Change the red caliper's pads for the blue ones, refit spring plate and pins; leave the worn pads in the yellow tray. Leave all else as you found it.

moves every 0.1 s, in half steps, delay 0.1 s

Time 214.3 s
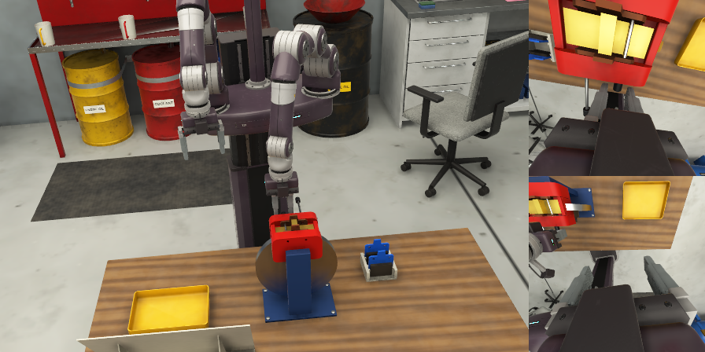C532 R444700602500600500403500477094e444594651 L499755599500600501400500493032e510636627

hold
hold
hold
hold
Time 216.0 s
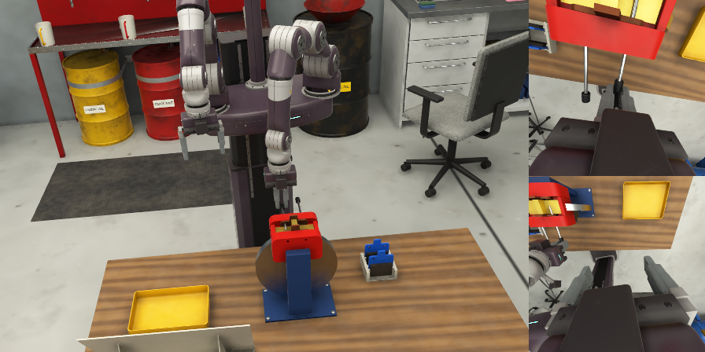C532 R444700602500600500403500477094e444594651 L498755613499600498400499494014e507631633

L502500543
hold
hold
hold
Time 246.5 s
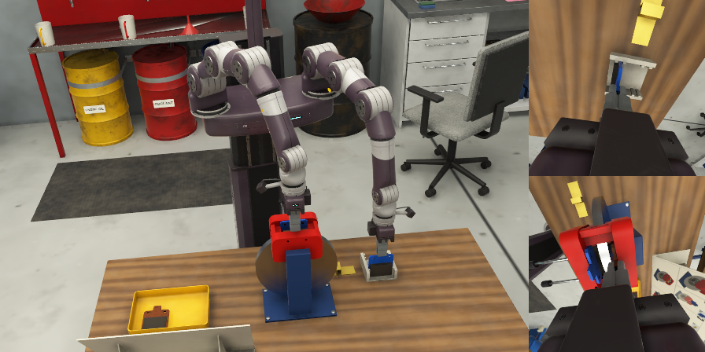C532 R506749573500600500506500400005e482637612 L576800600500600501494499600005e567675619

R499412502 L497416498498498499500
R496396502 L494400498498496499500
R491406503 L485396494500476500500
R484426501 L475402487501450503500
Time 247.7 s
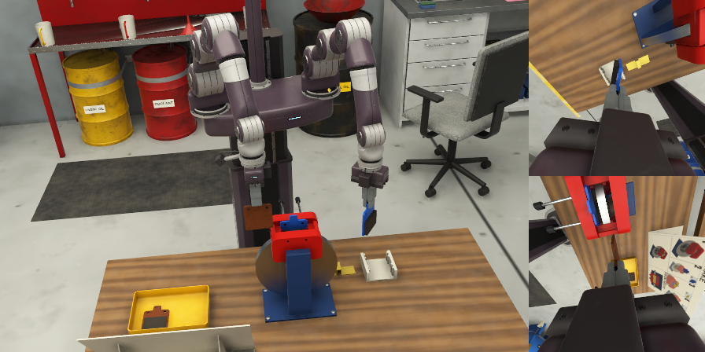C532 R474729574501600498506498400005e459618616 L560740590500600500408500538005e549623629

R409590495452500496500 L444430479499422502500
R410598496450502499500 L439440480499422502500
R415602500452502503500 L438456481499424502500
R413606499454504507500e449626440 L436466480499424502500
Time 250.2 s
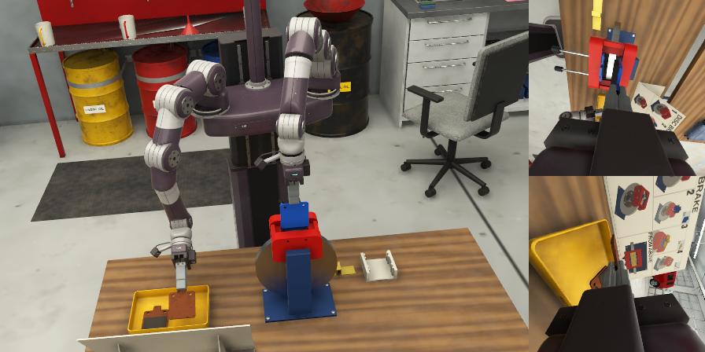C532 R417801570505543410502410457005e411708619 L507726575500600500506500400005e520625628

R504494505 L505496503
R505494503 L507496505
hold
hold
hold
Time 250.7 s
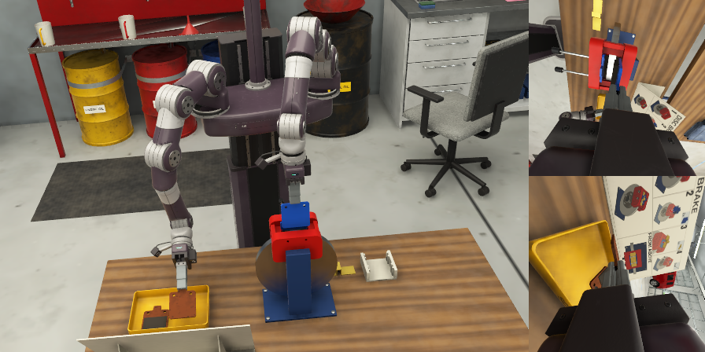C532 R417801570506543410502410457005e412708618 L508726575500600500507500400005e520625628

R487500501 L501510503
R476506500 L500524500
R478516500 L499526497
R486526500497502501500 L501522496
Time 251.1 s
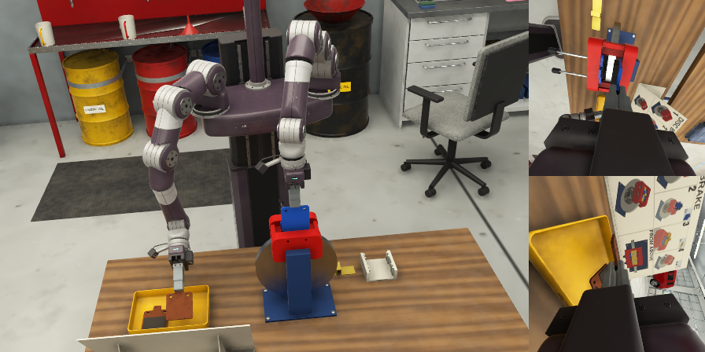C532 R414803569506543410503410457005e409710621 L507731575500600500506500400005e520628626

R496532502 L502520497
R499532504 L503522502
R502528504 L504522505
R502520504 L502524504
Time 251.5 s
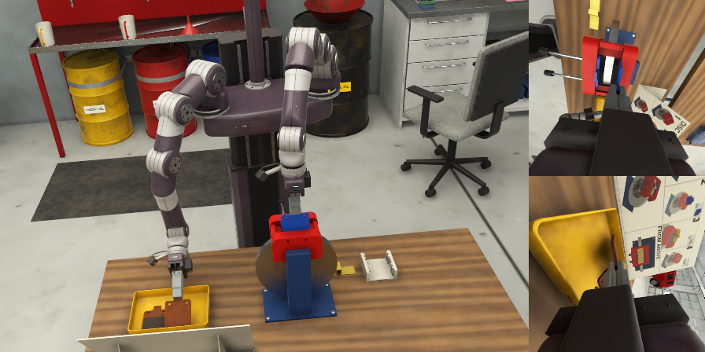C532 R413811569505542409502409458005e411718624 L508736574500600500506500400005e519632624

R502508504 L502528504
L502534504
L502536504
L501536506
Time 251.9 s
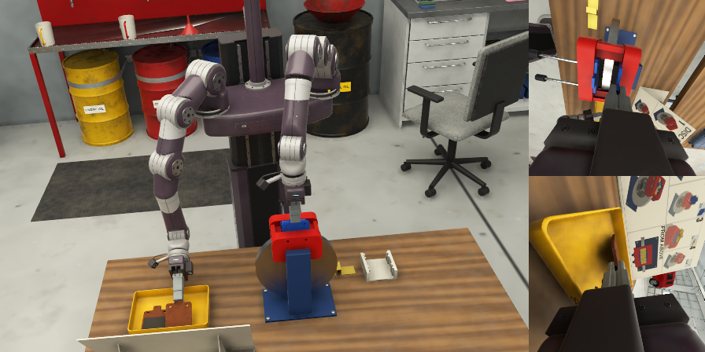C532 R413812569505542409502409459005e412720625 L508744574500600500507500400005e519637622

L501528506500500500500
L501520506
L501510506
hold
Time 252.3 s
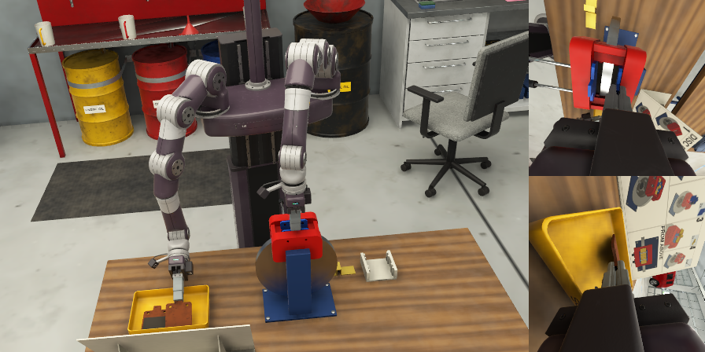C532 R413812569505542409502409459005e412720625 L507750574500600500507500400005e518641620

hold
hold
hold
R501498503503500499524 L504500505502500501528
hold
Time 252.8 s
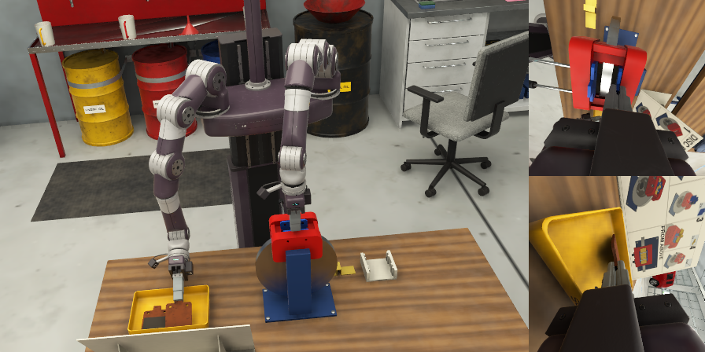C532 R413812569505542409502409458022e412720625 L508750574500600500507500400009e518641620

R501498503500500500500
L501498503
L501482503
L501456503
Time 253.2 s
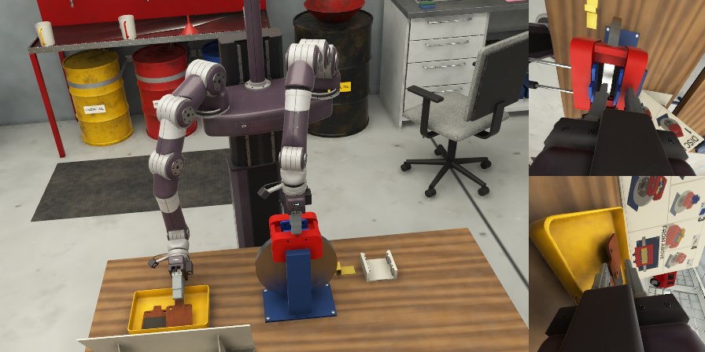C532 R413812569505542410502409458029e412720625 L508749574500600500507500400033e518640620

R500492510 L505444506500504500500
R500484524 L514454512500514500500
R499478536 L527472521500530500500
R499472540 L543484532500550500500
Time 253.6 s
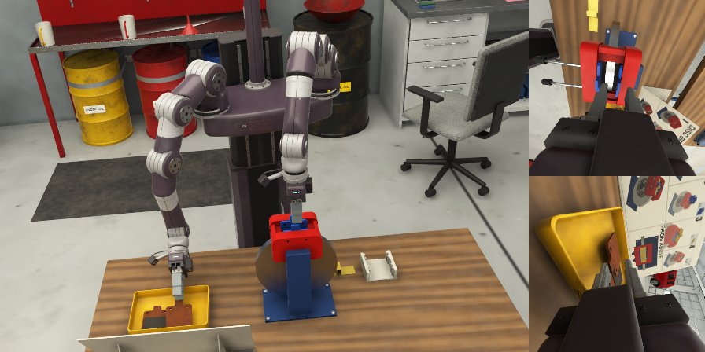C532 R412810574505542410502409458029e409717626 L510740577500600500495500400033e521632624

R501460534 L559492541501568498500
R500444522 L566496548501576498500
R500424510 L568496549500578500500
R501402503 L568496549500578500500
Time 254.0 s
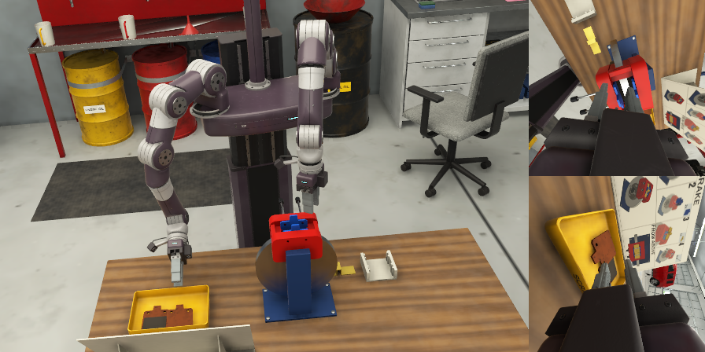C532 R412799579505543410502410457029e403707625 L523739586499600500445500417033e528626627

R501396498 L568498549499580497500
R501414498 L567500551499580497500
R501442498 L560504546501578498500
L552512541501576498500
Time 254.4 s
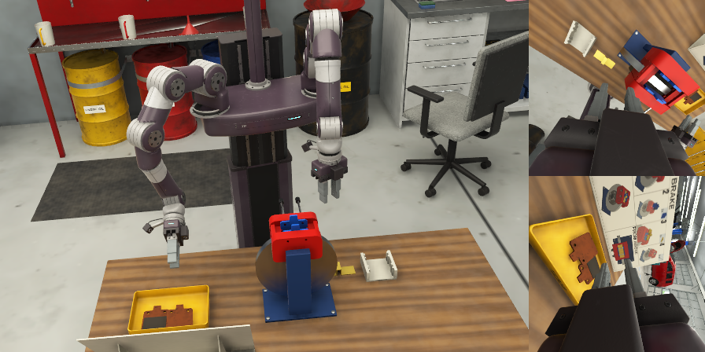C532 R412781579505543410502410457029e400690622 L537739596499600499408499461033e536621630

R502492501 L544526535501562498500
L534540531501538498500
L525562524501518498500
L514590519
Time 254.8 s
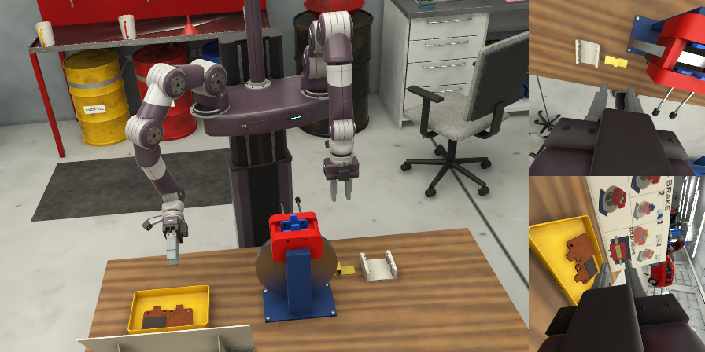C532 R412780579505542410502409458029e400689622 L544748602500600500400500493033e542626628

L504614515498502499500
L498628513
L496636512
L495638511
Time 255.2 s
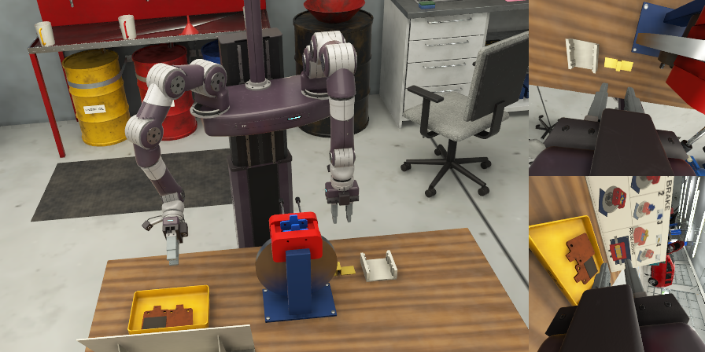C532 R412780579505542410502409458029e400689622 L544775605500600501400500494033e542650618

L494636513
L494634513
L496614509
L496590509
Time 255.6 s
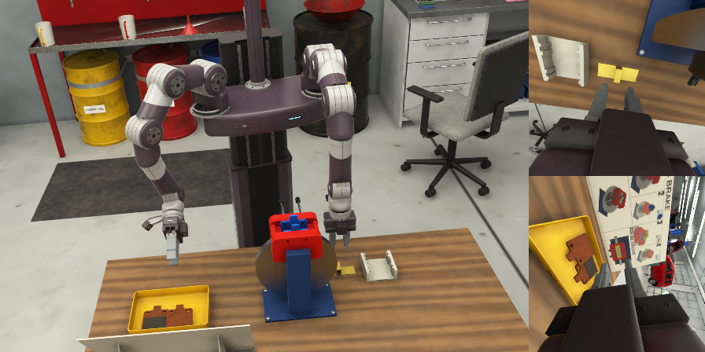C532 R412780579505542410502409458029e400689622 L543803607500600501400500494033e542677615

L498556506
L499522502
hold
hold
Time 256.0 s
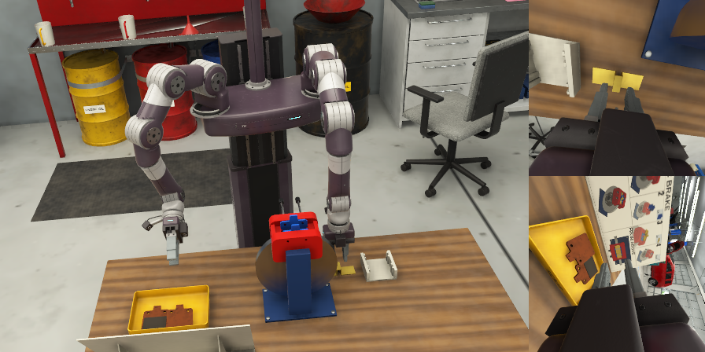C532 R412780579505542410502409458029e400689622 L542811607500600500400500494033e541684616

hold
R502498501
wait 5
L503500499
hold
hold
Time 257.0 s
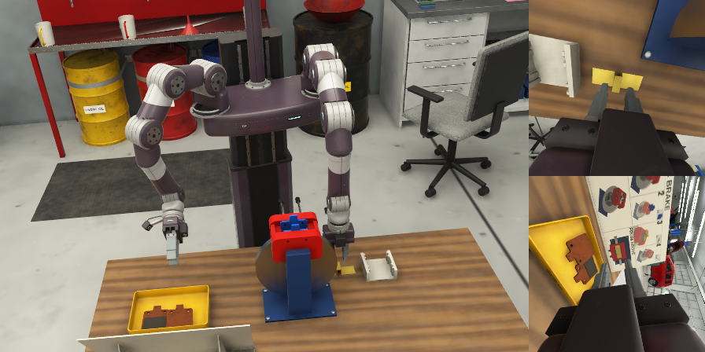C532 R412780579505542410502409458029e400689622 L542811607500600500400500494033e541684616

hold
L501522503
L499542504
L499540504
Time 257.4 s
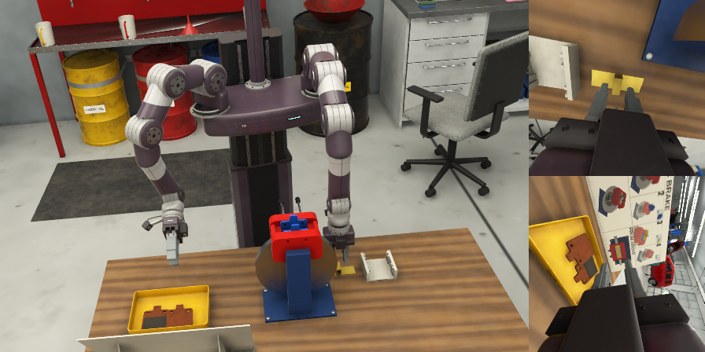C532 R412780579505542410502409458029e400689622 L542815607500600500400500494033e541689617

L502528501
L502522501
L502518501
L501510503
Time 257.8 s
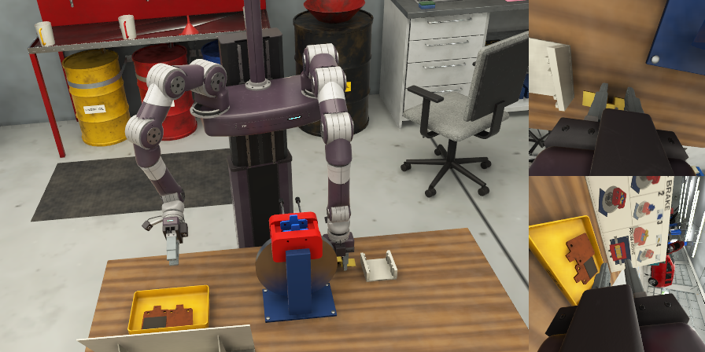C532 R412780579505542410502409458029e400689622 L542821607500600500400500494033e541695618

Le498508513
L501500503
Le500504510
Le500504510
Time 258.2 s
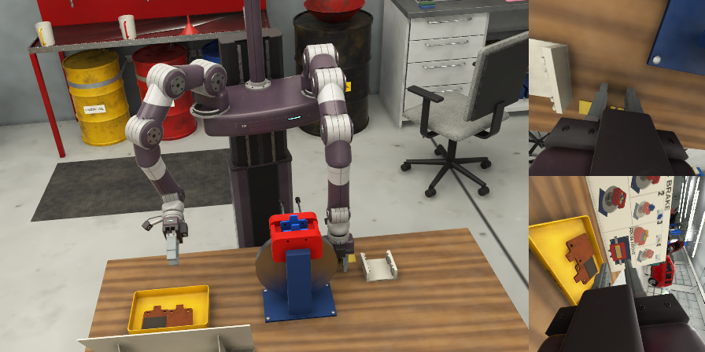C532 R412780579505542410502409458029e400689622 L542822607500600500400500494033e541696618

Le500504510
Le500504510
Le500504510
Le500504510
Le500504510
L502494501
L502474501
L502456504
L502458508
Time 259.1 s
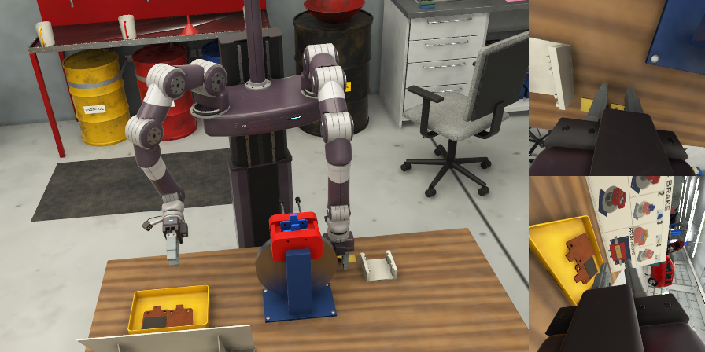C532 R412780579505542410502409458029e400689622 L542817607500600499400500494033e541690617

L502470518500502500500
L507484536502504501500
L511494554502506501500
L511500561500506500500
